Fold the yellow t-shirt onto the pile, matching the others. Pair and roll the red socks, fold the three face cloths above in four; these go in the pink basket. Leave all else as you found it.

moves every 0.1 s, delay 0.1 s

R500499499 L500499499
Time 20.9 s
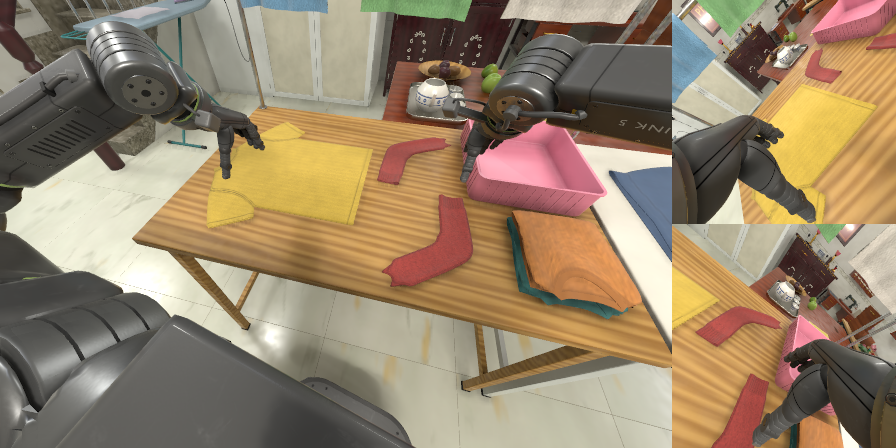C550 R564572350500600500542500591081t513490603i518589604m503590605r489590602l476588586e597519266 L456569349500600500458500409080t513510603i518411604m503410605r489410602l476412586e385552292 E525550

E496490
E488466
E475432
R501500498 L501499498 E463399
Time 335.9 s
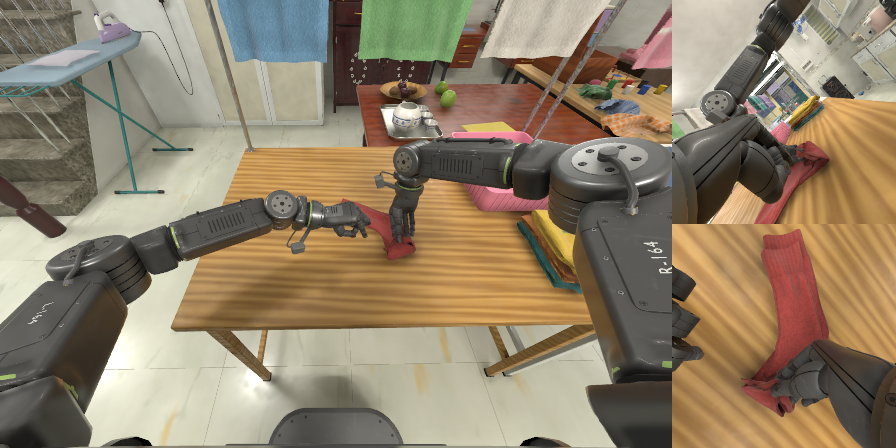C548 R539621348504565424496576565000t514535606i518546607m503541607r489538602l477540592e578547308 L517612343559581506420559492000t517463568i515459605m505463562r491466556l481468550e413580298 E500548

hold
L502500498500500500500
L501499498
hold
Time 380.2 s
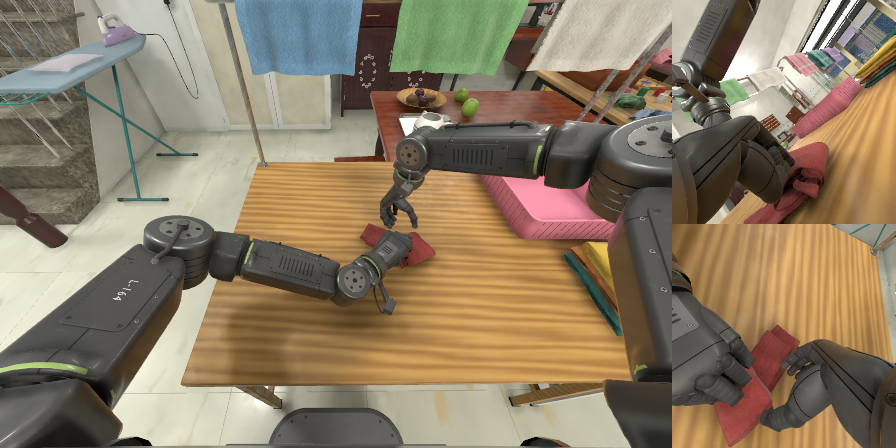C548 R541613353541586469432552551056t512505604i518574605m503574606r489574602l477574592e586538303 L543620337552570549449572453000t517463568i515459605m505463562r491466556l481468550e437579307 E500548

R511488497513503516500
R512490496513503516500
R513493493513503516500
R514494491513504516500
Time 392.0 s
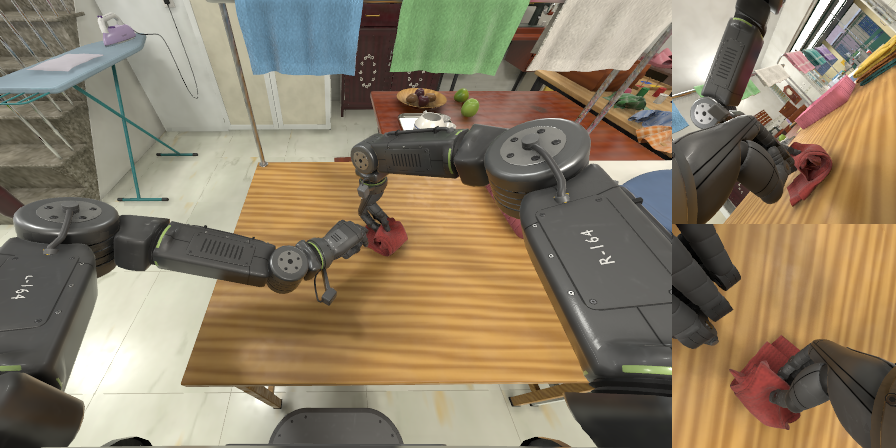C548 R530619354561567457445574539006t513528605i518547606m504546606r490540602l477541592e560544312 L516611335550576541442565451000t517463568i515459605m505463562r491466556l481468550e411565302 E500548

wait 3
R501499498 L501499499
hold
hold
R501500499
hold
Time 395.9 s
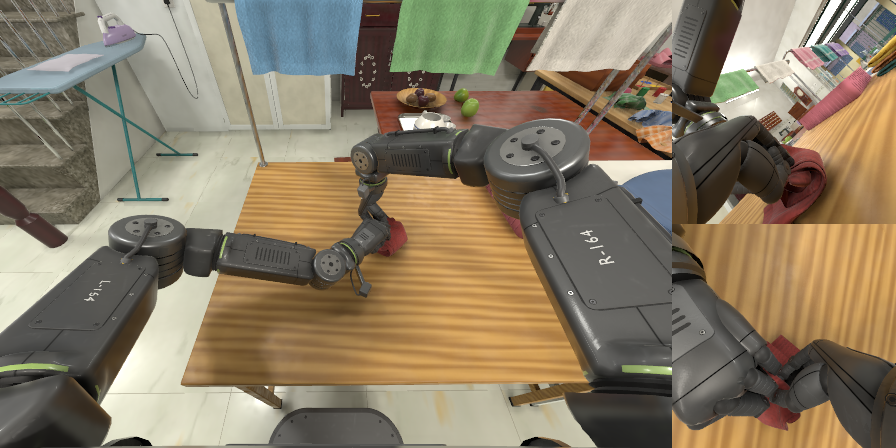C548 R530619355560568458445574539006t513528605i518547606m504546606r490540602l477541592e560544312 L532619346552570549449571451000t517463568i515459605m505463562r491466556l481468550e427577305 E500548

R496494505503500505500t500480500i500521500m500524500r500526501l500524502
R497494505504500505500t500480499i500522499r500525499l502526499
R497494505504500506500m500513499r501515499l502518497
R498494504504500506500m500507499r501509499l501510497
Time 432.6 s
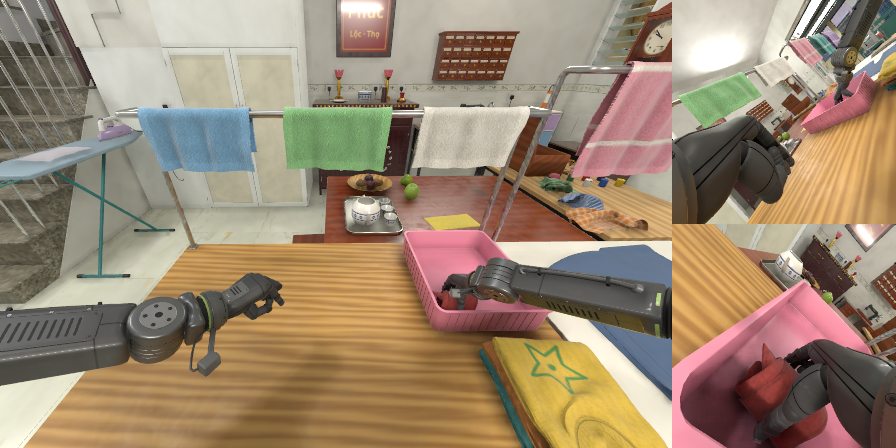C532 R578630362500600500500500600081t513492604i517586605m503587605r490587602l477583588e613554280 L471598334542581541443559443000t517463568i515459605m505463562r491466556l481468550e379550267 E500532

R500468499500499499500e502487496
R500463499501499499500
R498461499503498499500
R495461499505498500500
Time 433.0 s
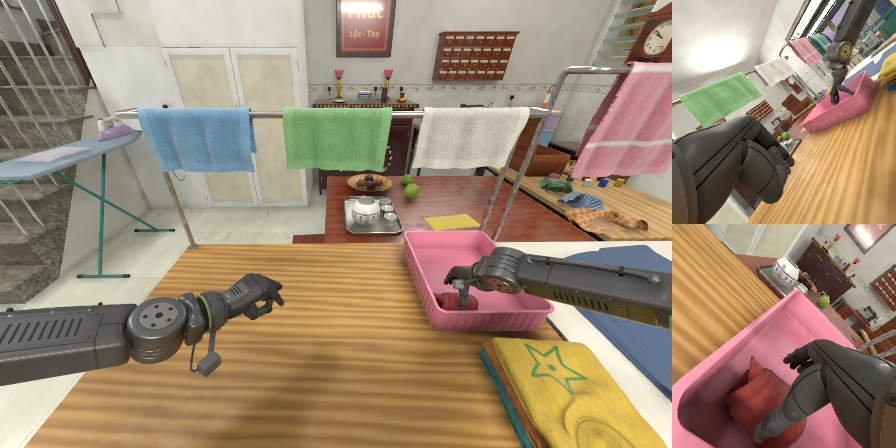C532 R578622362500600500500500600081t513492604i517586605m503587605r490587602l477583588e614550278 L471598334542581541443559443000t517463568i515459605m505463562r491466556l481468550e379550267 E500532

R492461499507498500500
R488462500508497500500
R485463501508497500500
R485468501507497500500
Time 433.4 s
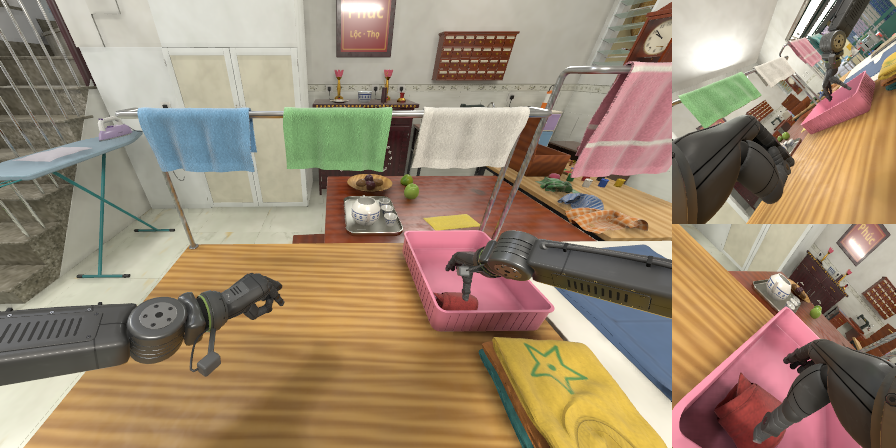C532 R576610363501600507498493600081t513492604i517586605m503587605r490587602l477583588e616547275 L471598334542581541443559443000t517463568i515459605m505463562r491466556l481468550e379550267 E500532

R487475501505498501500e499491499
R491483500504498501500
hold
hold
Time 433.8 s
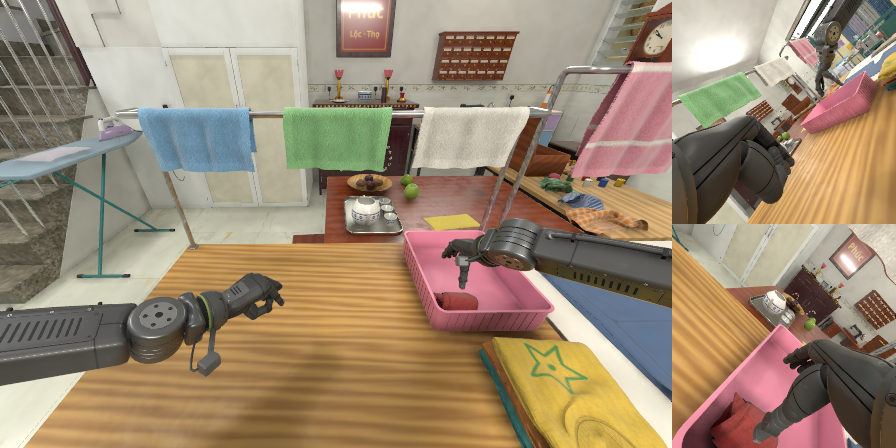C532 R571601364500599513495487599081t513492604i517586605m503587605r490587602l477583588e616545274 L471598334542581541443559443000t517463568i515459605m505463562r491466556l481468550e379550267 E500532

R499499499500500500500
hold
hold
hold
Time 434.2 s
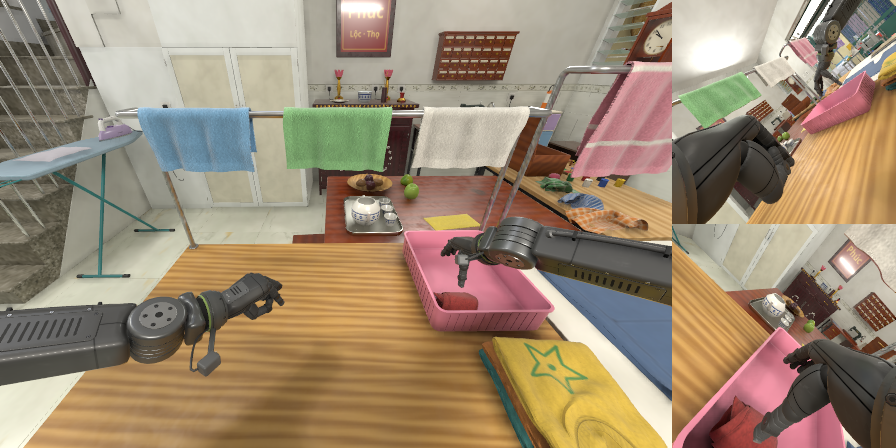C532 R571600364500599514494486599081t513492604i517586605m503587605r490587602l477583588e616544274 L471598334542581541443559443000t517463568i515459605m505463562r491466556l481468550e379550267 E500532

R500499499 Lt500500507i499493502m500500504
Lt499508525i499479504m500499517r500501511l500501505
Lt497528536i501463502m499482535r499493531l500499522
Lt496543528i502464499m498454537r498463545l498479539
Lt497539512i504471496m499455524r498449535l495449532
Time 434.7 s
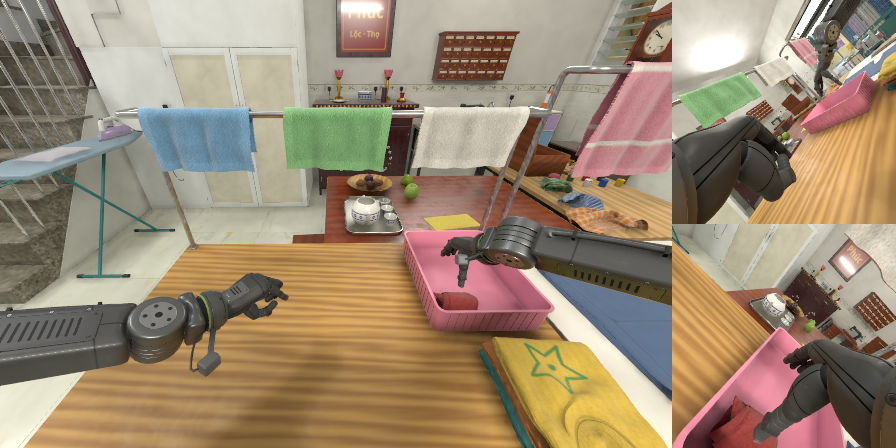C532 R571600364500599514495486599081t513492604i517586605m503587605r490587602l477583588e616544274 L471598334542581541443559443006t516469592i514440608m504461581r491468569l482470557e379550267 E500532

Lt498524500m500468507r499456515l495447513
Lt499511498m500484500r500474500l498468498
Lr500488498l500488495
Ll500494497
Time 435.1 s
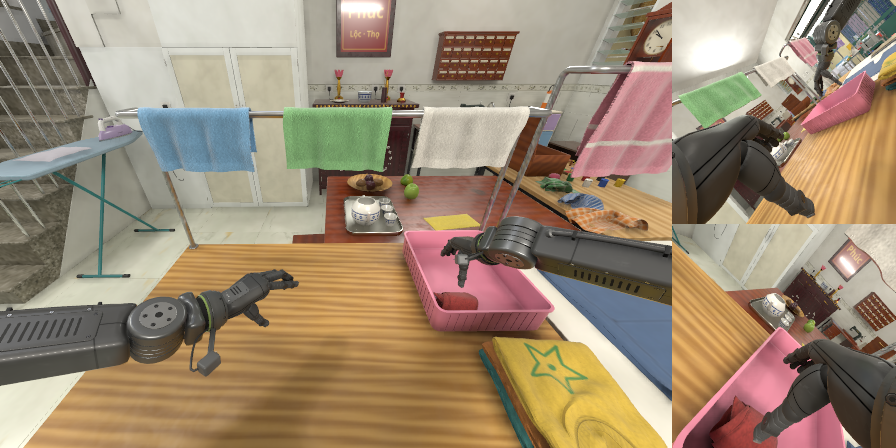C532 R571600364500599514495486599081t513492604i517586605m503587605r490587602l477583588e616544274 L471598334542581541443559443080t513509604i517412605m503415605r489416604l476418589e379550267 E500532

hold
L501498499
L504497499501502499500
L507495498501504498500e502500504
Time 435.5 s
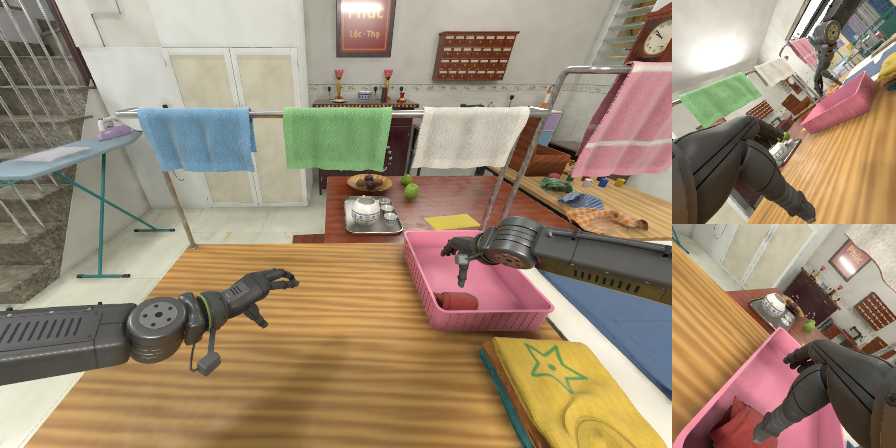C532 R571600364500599514495486599081t513492604i517586605m503587605r490587602l477583588e616544274 L471598334542581541443559443080t512511603i518411604m503411605r489410602l476412586e379549267 E500532

L511493498502507496500e502502505
L514491496502509496500e503504506
L518491495502511496500e505505509
L520491493502513496500e504505509
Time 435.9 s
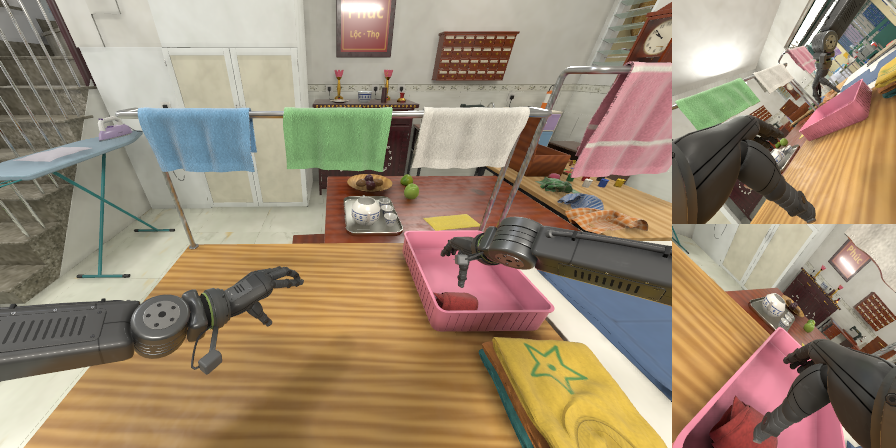C532 R571600364500599514495486599081t513492604i517586605m503587605r490587602l477583588e616544274 L474596334547579540442562447080t512511603i518411604m503411605r489410602l476412586e380550269 E500532

L521493492501515497500e507506512
L520497492500515500500e505508511
L518501493499514503500e508510513
L516506495498512506500
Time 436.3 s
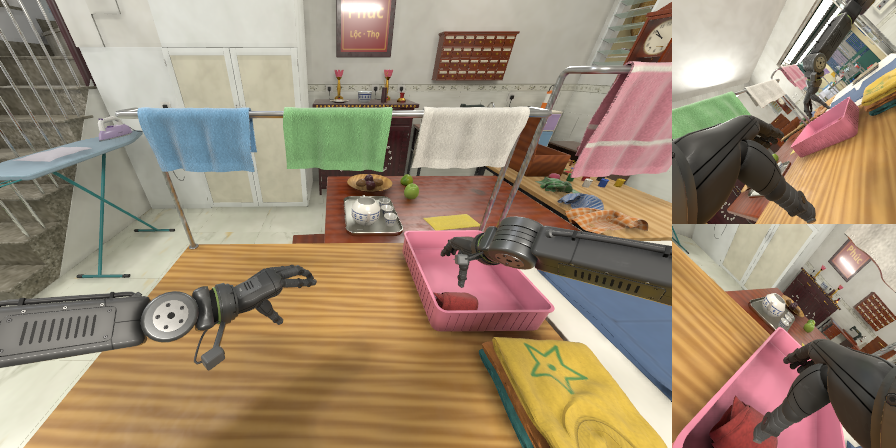C532 R571600364500599514495486599081t513492604i517586605m503587605r490587602l477583588e616544274 L481594332555577534436564457080t512511603i518411604m503411605r489410602l476412586e381551272 E500532

Re499501502 L512509500497510508500e509512514
L508512507497505511500
L503513516498499512500e509511515
Re499499501 L499513525500493513500e508521512
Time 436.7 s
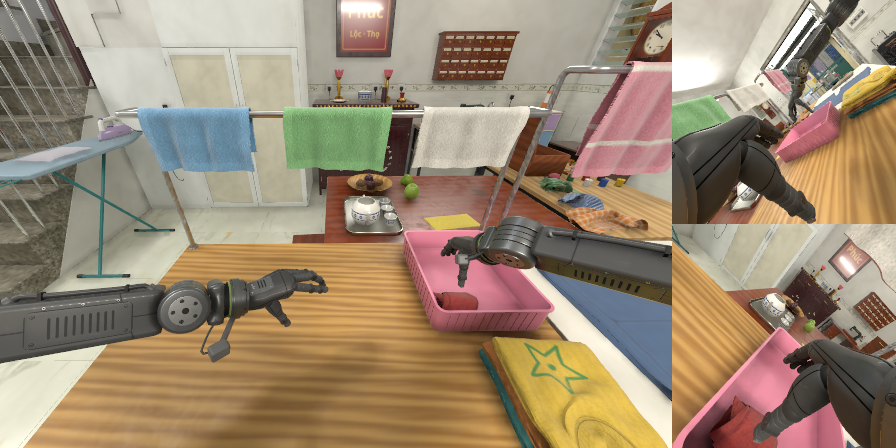C532 R571600364500599514495486599081t513492604i517586605m503587605r490587602l477583588e616544274 L485597331552581525427558463080t512511603i518411604m503411605r489410602l476412586e384553276 E500532

Re499499501 L494510535502486512500e506535509
L488504546505479509500e507529509
L487495551508475505500e510521511
L486486554511472500500e508519509
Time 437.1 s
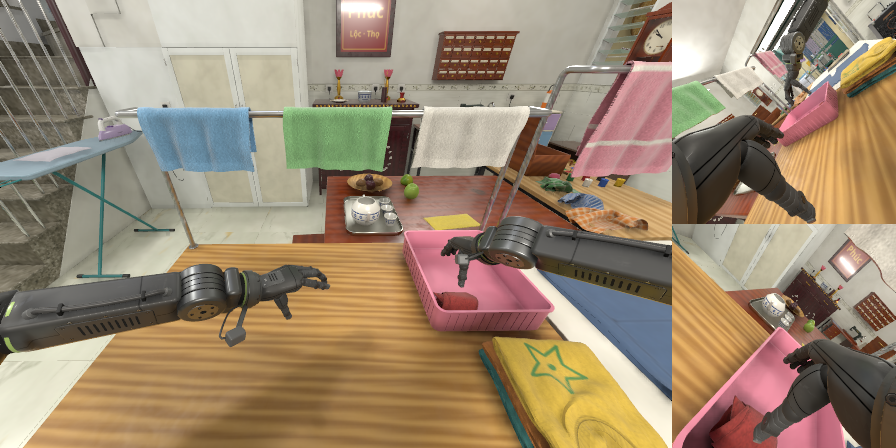C532 R571600364500599514495486599081t513492604i517586605m503587605r490587602l477583588e616544274 L484601340539587529424548457080t512511603i518411604m503411605r489410602l476412586e387558280 E500532

L486478554514471495500e509519509
L486470551516472490500e510518509
L485465547517474486500e508516507
L486461541518477484500e509517507
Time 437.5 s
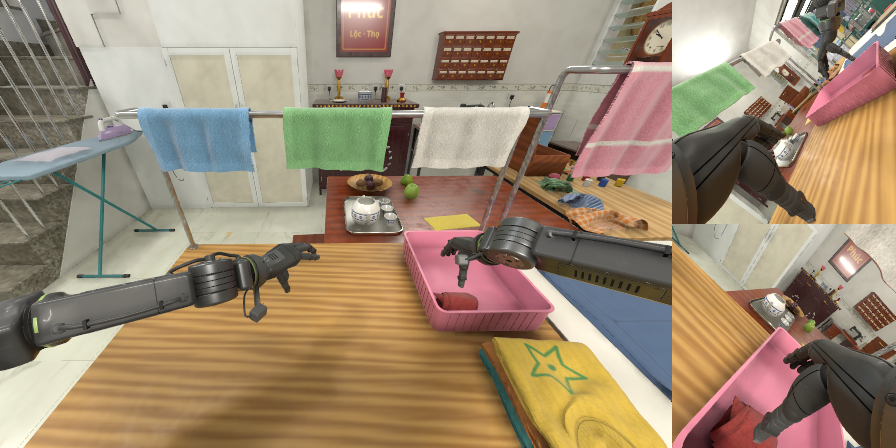C532 R571601364500599514495486599081t513492604i517586605m503587605r490587602l477583588e616544274 L479596357529582549440555443080t512511603i518411604m503411605r489410602l476412586e389564283 E500532

L486460534518479482500e507516505
L487460527518483482500e508516505
L489463520517486483500e506512504
L491468515515490486500e505510503
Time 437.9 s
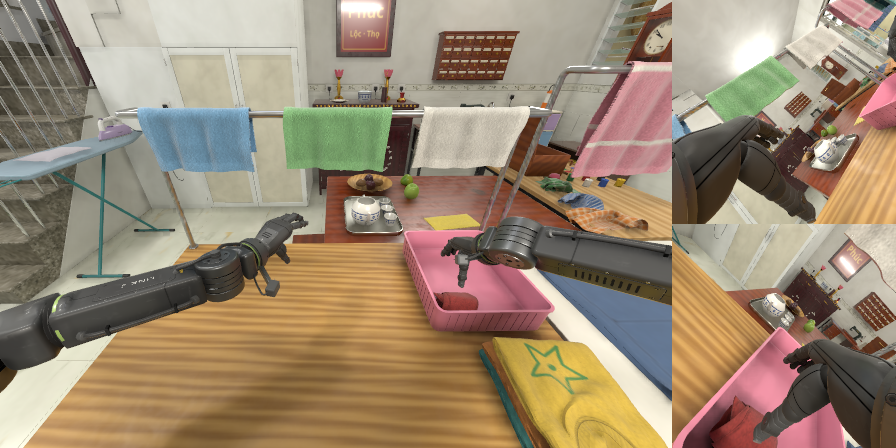C532 R571600364500599514495486599081t513492604i517586605m503587605r490587602l477583588e616544274 L475584370528567569465574443080t512511603i518411604m503411605r489410602l476412586e391568284 E500532

L493474510512493489500e505508503
L495482506509496492500e504507502
hold
L498495500
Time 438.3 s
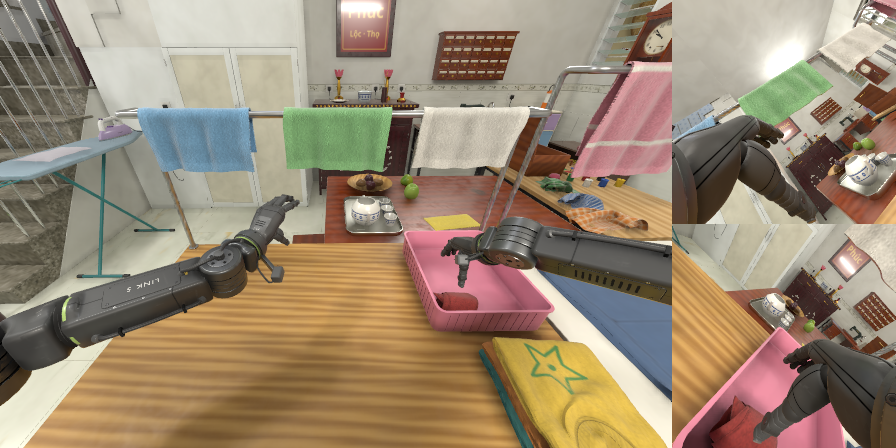C532 R571601364500599514495486599081t513492604i517586605m503587605r490587602l477583588e616544274 L473574375529553580480585451080t512511603i518411604m503411605r489410602l476412586e393571285 E500532

L499498499501499499500
hold
hold
L500499499
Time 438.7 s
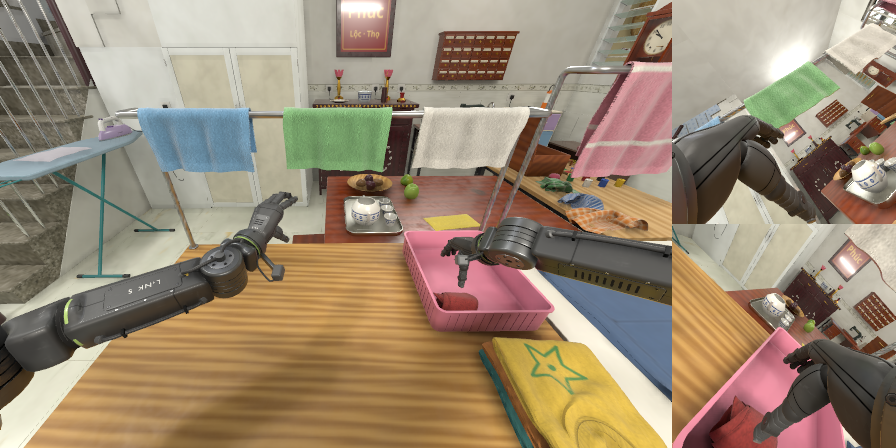C532 R571601364500599514495486599081t513492604i517586605m503587605r490587602l477583588e616544274 L472573375530550581483587453080t512511603i518411604m503411605r489410602l476412586e393571285 E500532

Rt500502500m500499500r500499500l499501500 Lt500497501m500501500r500501500
R496497499502500500500t500508500i500495500m500493500r500493500l500494503 L500498499501500500500t500490501i500506501m500506500r500506500l500504502
R491494499506499501500t500513500i500489500m500488500r500488500l500489503 L500497500503500499500t500484501i500511501m500512500r500512500l500509504
R483489499511498501500t500512500i500489500m500487500r500488500 L500496502505500498500i500513500m500512500r500511500
R475484500517496502500t500512500i500490500m500488500r500488500l500492501 L500494504507499498500t500489500i500511500m500512500r500511500l500505502
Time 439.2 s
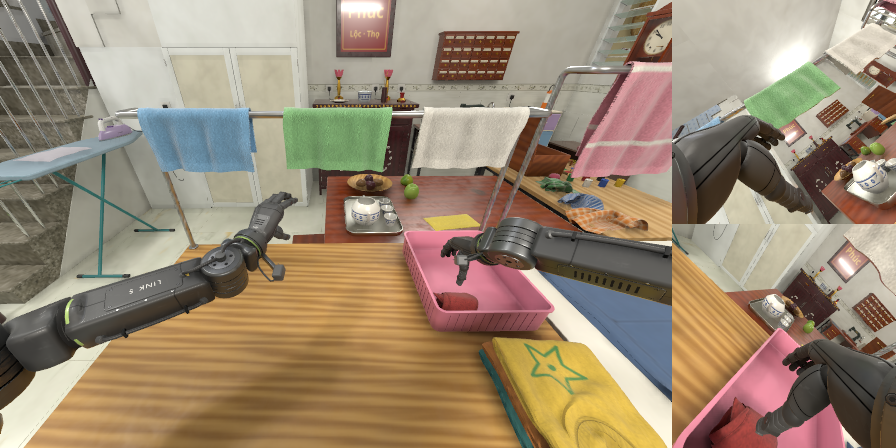C532 R570600364499599515494485599068t513500604i517580606m503580605r490580602l477577591e616544274 L472573375529549582483587454071t512501605i518418606m503417605r489416602l476417588e393572285 E500532

R468480501520496503500t500506500i500490500m500495500r500495500l500496500 L500494506509499497500t500495500i500511500m500512500r500511500l501507502
R466479501522495503500t500505500i500496500m500495500r500495500 L500493506510498497500t500494500i500506500m500505500r500510500l501510502
R465478502523495503500t500503500i500496500m500496500r500497500 L500493506510499497500i500505500m500505500r500505500
R467478503524495503500t500504500i500499500m500499500r500497500 L500493506510499497500t500495500i500501500m500501500r500503500
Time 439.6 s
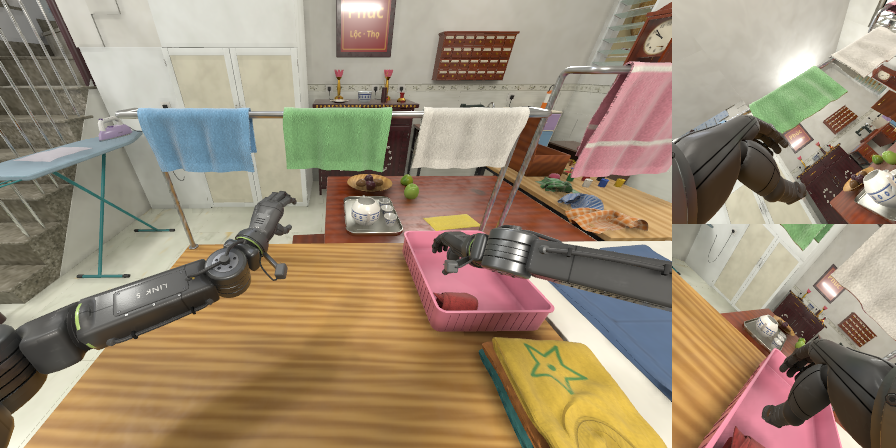C532 R562595365496594533491467594047t513510604i517568606m503570605r490570602l477569592e617547274 L472571377530542586486591461047t513491605i518431605m503431605r489430602l477426591e395575286 E500532

R468478504524495504500t500511499i500495500m500498500 L500493507511499497500t501488499i500505500m500503500r500501500
R469479505524495504500t500503500i500498500 L500493507511498497500t500498500i500502500m500501500
R471479506524495504500t500498500i501500500m500499500 L500493507511498497500t500503500i501500500m500501500
R472480506524495504500e494516511 L500493506510498496500i500498500
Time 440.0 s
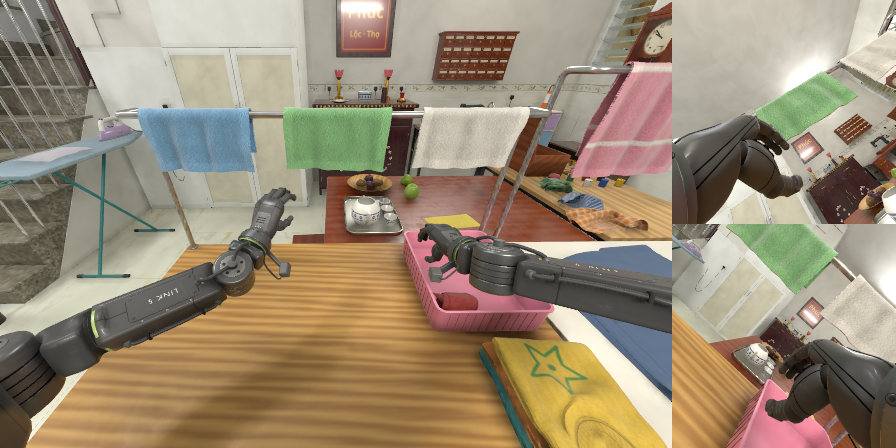C532 R552588367491583555488444582036t513518604i517565606m503567605r490568602l477569592e616551276 L473569380530531590489595471036t513482604i517435605m503433605r489433602l477431592e397580287 E500532

R475480506524495504500t500496500i500501500e491515513 L500492506510499496500
R476480507524496504500e490517513 L500492506511499496500t500501500e511508506
R477480508524497504500e488519515 L500492506511499497500e508503505
R478480509524498505500e486520516 L500493507511498497500e512506507
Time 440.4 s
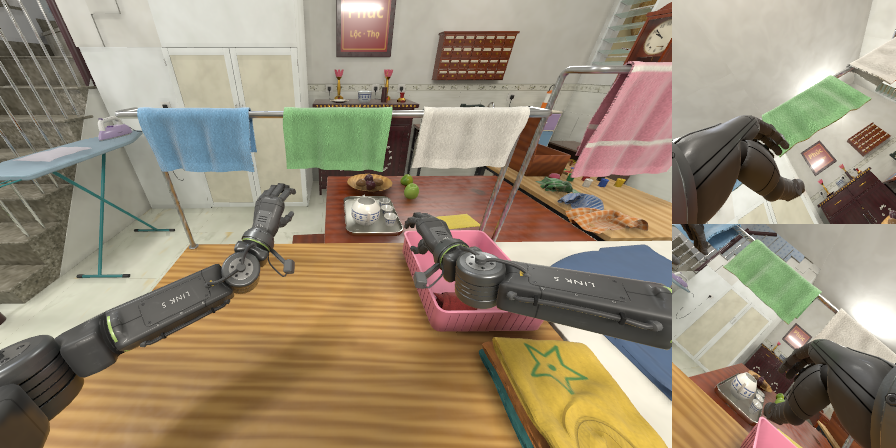C532 R543581370485566573487425565042t513512604i518567606m503567605r490567602l477569592e614556279 L473566382530520593493598481042t513488604i518433605m503433605r489433602l477431592e400583288 E500532

R479481510524498505500 L501493507510498497500e514508507
R480481512524499505500 L501493507510498497500
R480481513524499505500 L500492506510498497500
R481481514524499506500 L500493506511499497500
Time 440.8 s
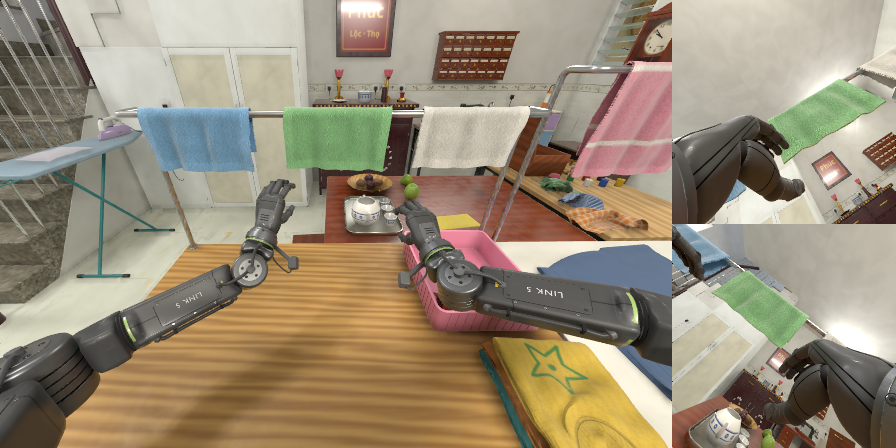C532 R537575374481545587490411544042t513512604i518567606m503567605r490567602l477569592e610561284 L473564385528508596497600492042t513488604i518433605m503433605r489433602l477431592e404585290 E500532

R482482515524499506500 L500493506511499497500
R483482516524499506500 L501493507511499497500
R483482517524499505500e470515522 L501492507510498496500
R484482518524499505500e467512523 L501492507510498496500
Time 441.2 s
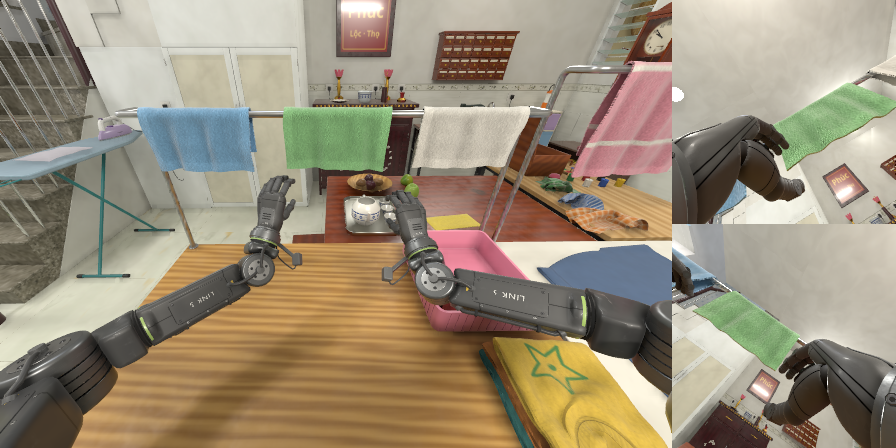C532 R531568379478521595496402520042t513512604i518567606m503567605r490567602l477569592e603567290 L473561387527497596500600503042t513488604i518433605m503433605r489433602l477431592e408586292 E500532

R485483519524499505500e464512523 L500492507510498496500
R487483520524499505500e461511523 L500493506511499497500
R489484519522499505500 L501493506510499498500
R491486515518499504500 L501494504508499498500
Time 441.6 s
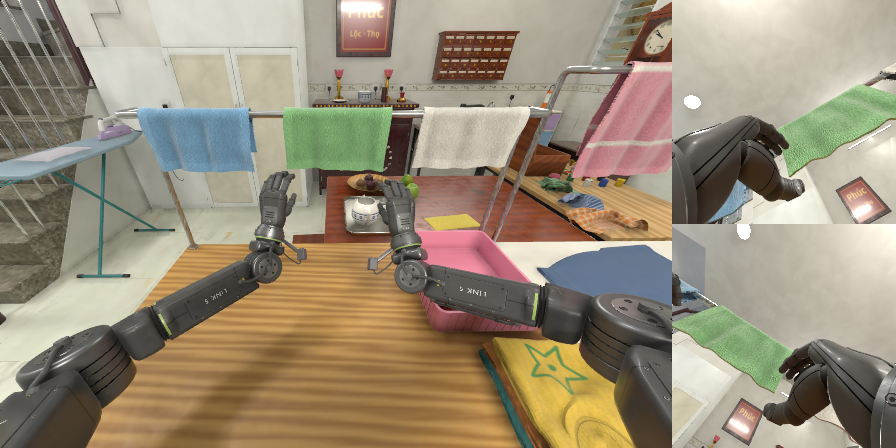C532 R527562385477495597501400495042t513512604i518567606m503567605r490567602l477569592e593571296 L473559389525485596504599514042t513488604i518433605m503433605r489433602l477431592e413587295 E500532

R494490510512500503500 L501495502
R497494505507500502500 L500497500503500499500
hold
hold
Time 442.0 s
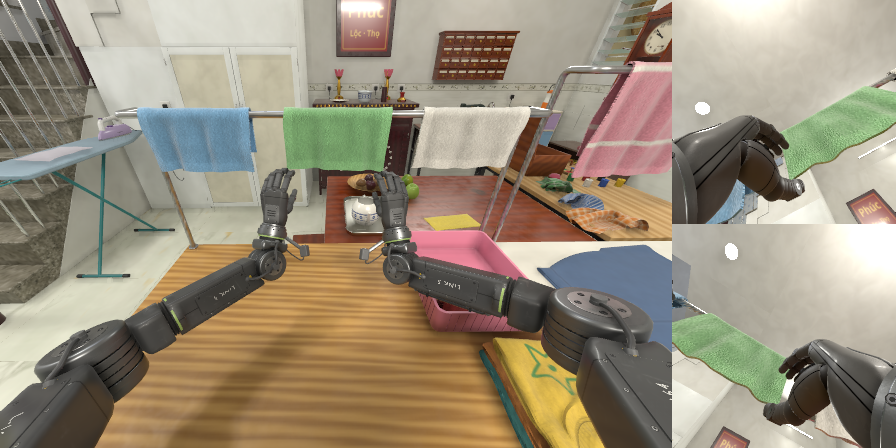C532 R524559389476478595505402479042t513512604i518567606m503567605r490567602l477569592e585573300 L473557391524478595505598521042t513488604i518433605m503433605r489433602l477431592e416586296 E500532

hold
hold
R500497501501500500500t500503500i500496500m500497500r500497500l500496500e496505501 L500497501501500500500t500497500i500503500m500503500r500504500l500503500
R501494503502500500500t500504500i500498500m500499500r500496500e494509501 L499494504503500499500t500496500i500502500m500501500l500504500
R502491507504500501500t501514498i500493499m500496499e490509502 L498491507505500499500t501486498i500507499m500504499
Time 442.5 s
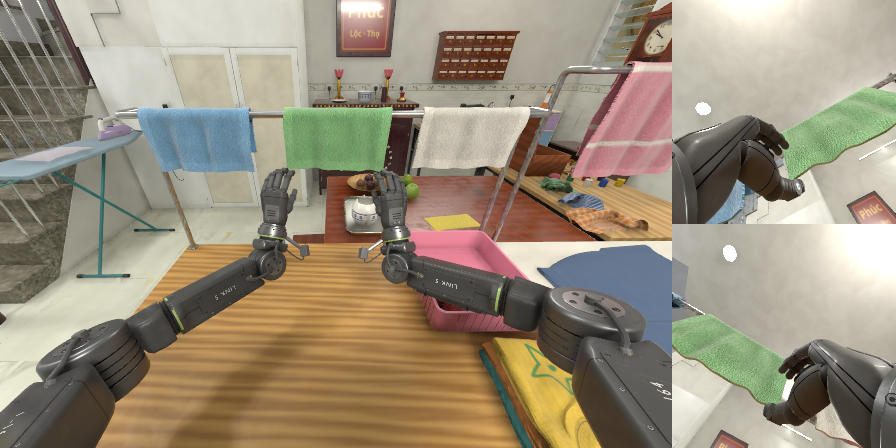C532 R524558390476477594506403478041t513512604i518566606m503566605r490567602l477568592e584573301 L473557391524477594505597522041t513488604i517434605m503434605r489434602l477431592e417586296 E500532

R503490511506500501500t500501500i500498500m500499500e484507505 L497488511506499498500t500498500i500501500m500501500
R502490513507500502500t500509499i500494499m500496500e479505507 L498488513507499498500t501491498i500506499m500504499
R502491515507500502500t499495501i500502500m500499501e475505508 L498490515507499498500t499505501i500499501m500501501
R501492516506500502500i500502500e473504508 L499492516506500498500i500499500
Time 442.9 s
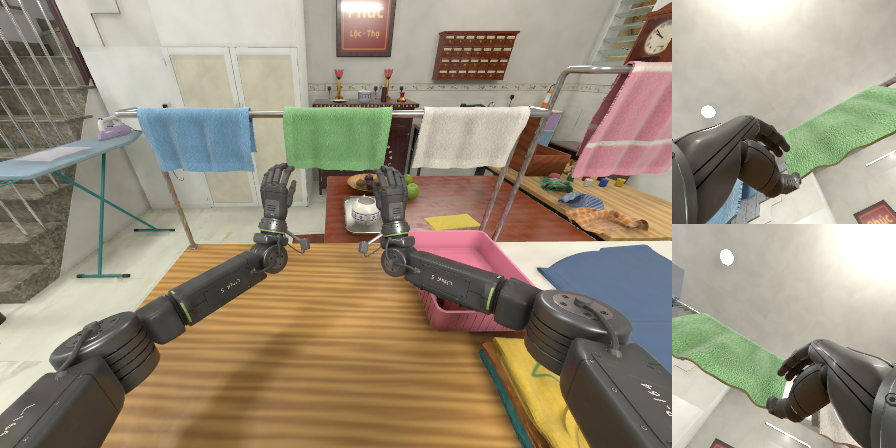C532 R525555393477472593506404473030t513520604i517561605m503563605r490564602l477565592e580575302 L472554394523472593507596527030t513480604i517438605m503437605r489437603l477435592e420584299 E500532

R501494516505500501500e472504508 L500493516505500499500
R500496517505501501500e467500509 L501495516504500499500
R499497517504501501500e464499509 L502495516504500499500t500501500
R498497515504501501500 L502497515503500499500
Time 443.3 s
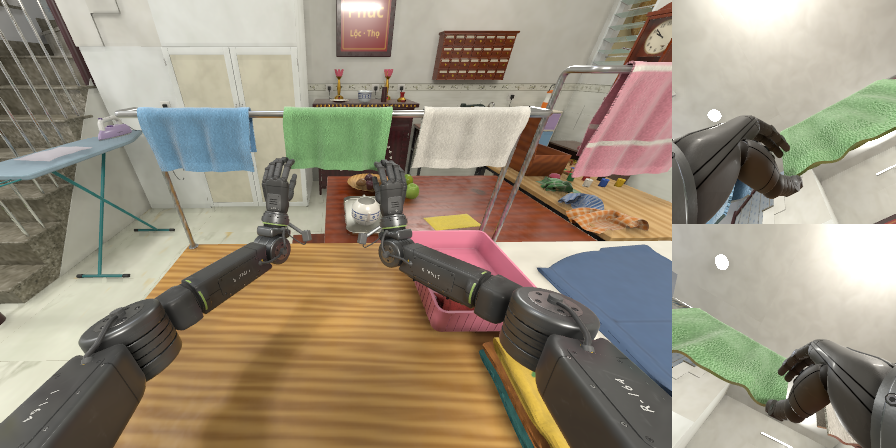C532 R525553398477466591508406467034t512516604i518563605m503563606r490564602l477565592e572576304 L472552400523466591508594533034t512484605i517437605m503437606r489437603l477435592e428581303 E500532

R498497512 L502498512503500499500
L502499507
R499499502
hold
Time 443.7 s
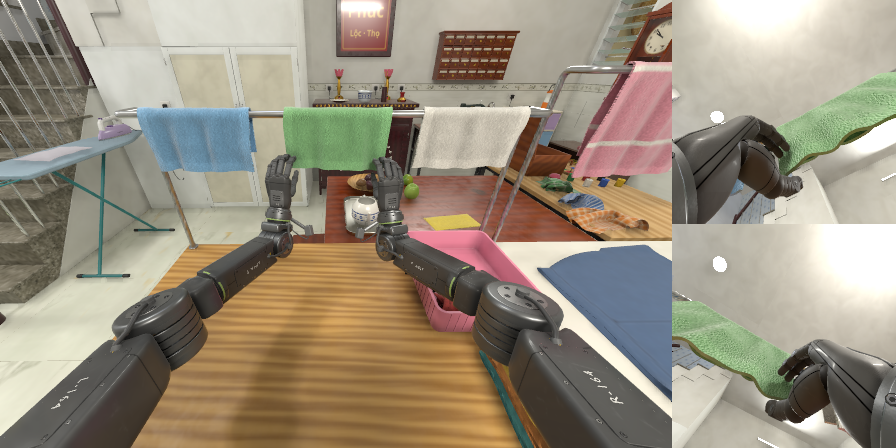C532 R525553403478463590509407464034t512516604i517563605m503563606r490564602l477565592e563576306 L473552404523462590509593536034t512484605i517437605m503437606r489437603l477435592e438579305 E500532

hold
R500499498
hold
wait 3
R500498497 L500498496
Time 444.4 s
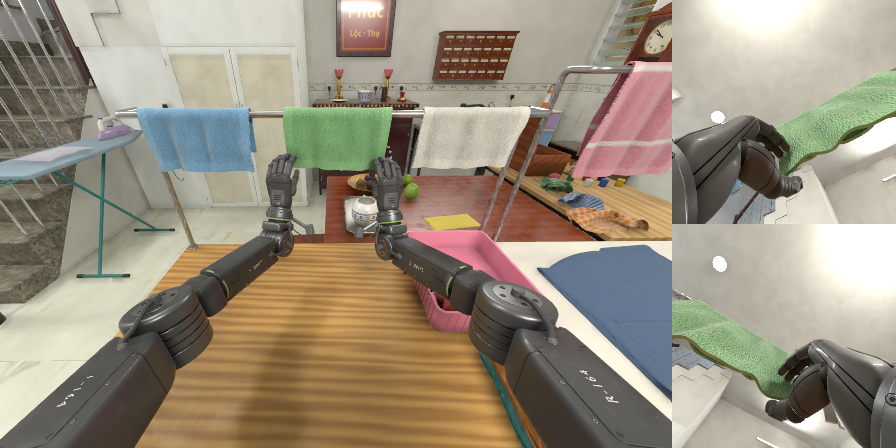C532 R524553403478463590509407464034t512516604i517563605m503563606r490564602l477565592e562576306 L473552405522462590509593537034t512484605i517437605m503437606r489437603l477435592e439578305 E500532

hold
hold
R500499497 L499499497
hold
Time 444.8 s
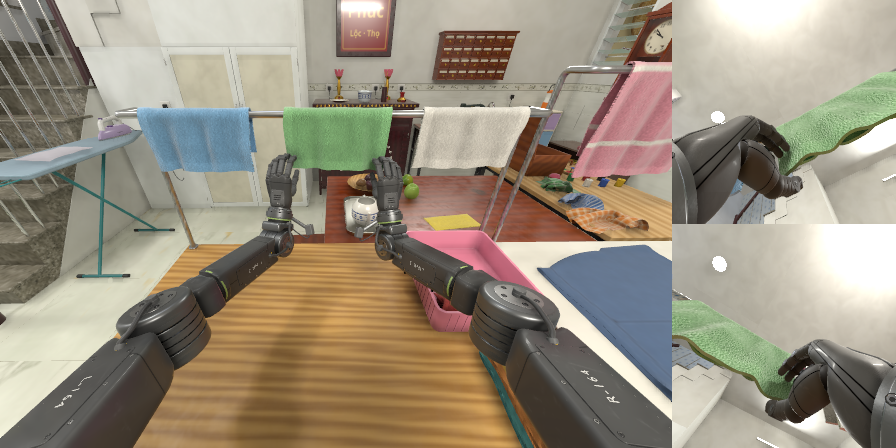C532 R524553403478463590509407464034t512516604i517563605m503563606r490564602l477565592e563576306 L473551404522462590509593537034t512484605i517437605m503437606r489437603l477435592e438579305 E500532

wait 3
R500497498t500496500i500504500m500504500r500504500l500504500 L500497497500499500500t500504500i500496500m500496499r500496500l500496500
R500495497500501500500t500490500i500510500m500510500r500509500l500510500 L500495497500498500500t500510500i500490500m500490499r500490500l500491500
R500493497t501490500i500510500m500510500r500510500l500510500 L500493497500497501500t500510500i500490500m500490500r500490500l500491500
R500492497500502500500 L500492497
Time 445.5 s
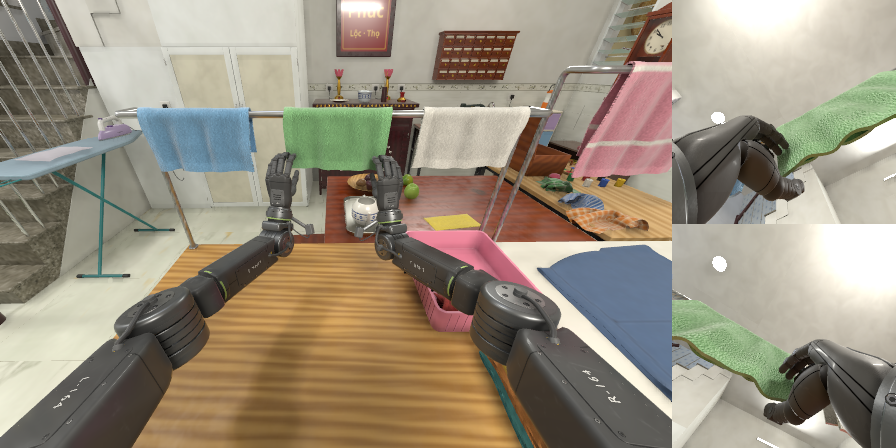C532 R524552403479463590508407464046t512510605i518569605m503569606r490570602l477572592e563576306 L473551404521462590509593537046t512490605i518431605m503431605r489430603l477428592e437579305 E500532

R500492497 L501492497500498500500l500498500
R500492497 L500492497
R500493497t500499500 L500492497500499500500
R500493498 L500492497
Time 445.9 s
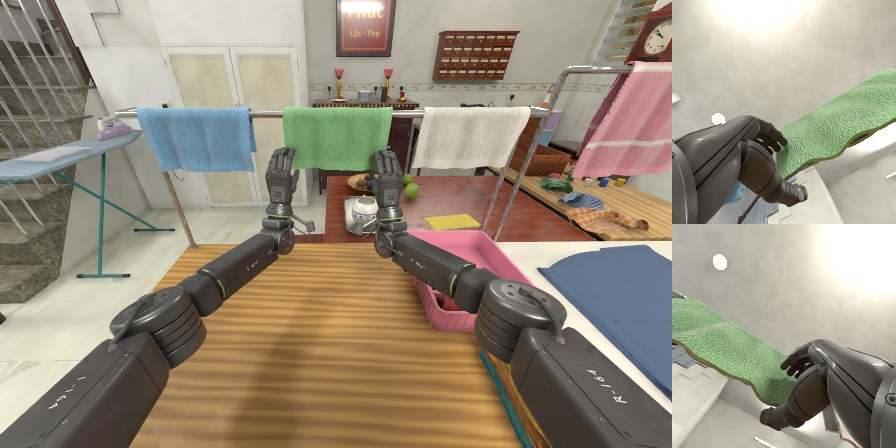C532 R524550403480463591508407464055t513506604i518573605m503573606r490574602l477576591e564575306 L473549404519463591508593537055t512495605i518427605m503427606r489426603l477425592e436578305 E500532

R500492498 L500492497
R500492498 L500492498
R500492497 L500491498
R501492497 L500491497
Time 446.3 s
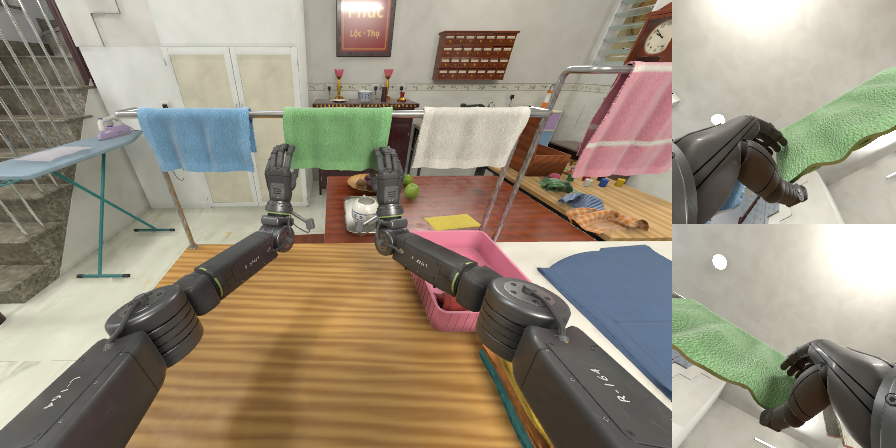C532 R524548403480463591508407464056t513505604i518573605m503573606r490574602l477576591e565574306 L473547404519463591507593537055t512495605i518427605m503427606r489426603l477425592e435578305 E500532

R501491497 L500491497
R500491498 L500492497
R500493498
L500496498
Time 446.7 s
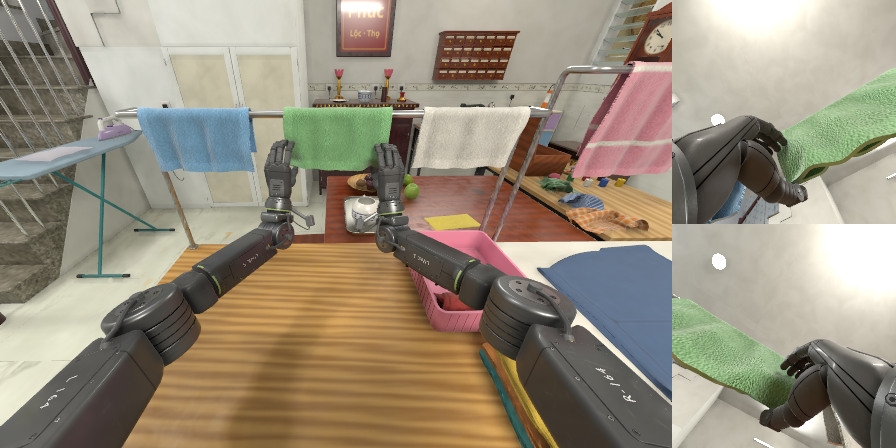C532 R524546403480463591508407464056t513505604i518573605m503573606r490574602l477576591e566573306 L473544404519463591507593537055t512495605i518427605m503427606r489426603l477425592e434577305 E500532

hold
hold
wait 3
R500503497501501500500t500496500i500504500m500504500r500504500l500503499
R500506496
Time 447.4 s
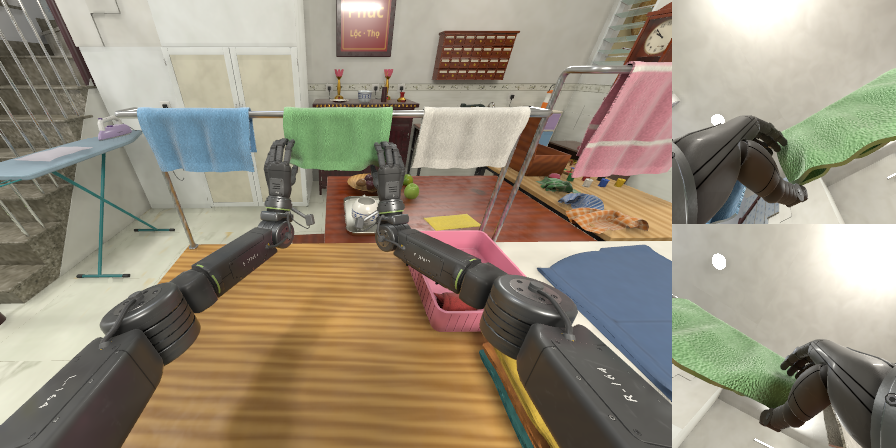C532 R524545403480463591508407464056t513505604i518573605m503573606r490574602l477576591e566573306 L473544404519463591507593537055t512495605i518427605m503427606r489426603l477425592e434577305 E500532

R501511496501502501500t500497500
R502513497502502501500
R503511498
R503508500
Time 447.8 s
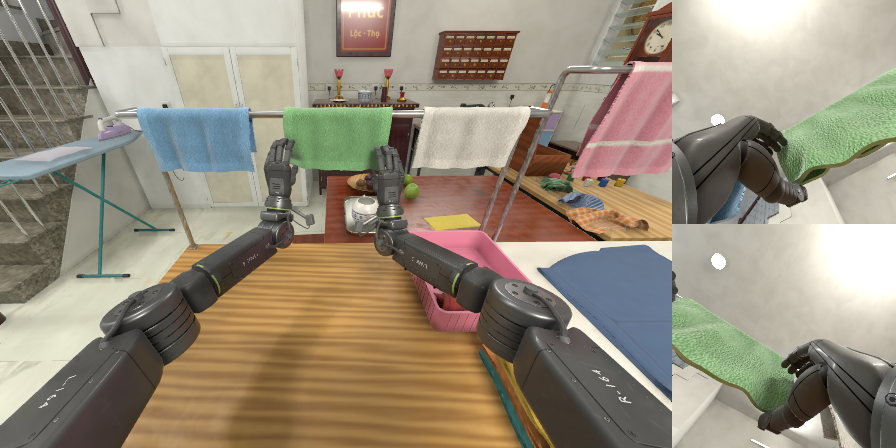C532 R525549402482461590508408462063t513501604i518577605m503577606r490578602l477579590e565575306 L473544404519463591507593537055t512495605i518427605m503427606r489426603l477425592e434577305 E500532

R503504502501501500500
R502501504
hold
hold
